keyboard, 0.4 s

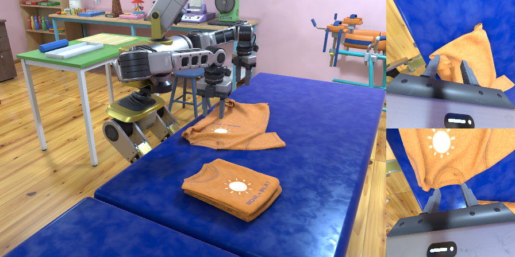R 66 495 1159, 0 100 0, 92 0 -39, 50. L 215 490 1517, 0 100 1, 55 1 -83, 50. Base. Camera 615, -1 43 90, 100 1 0

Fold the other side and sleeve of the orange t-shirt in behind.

R> d23 f6 s9 q1 L> d13 f7 s12 q16
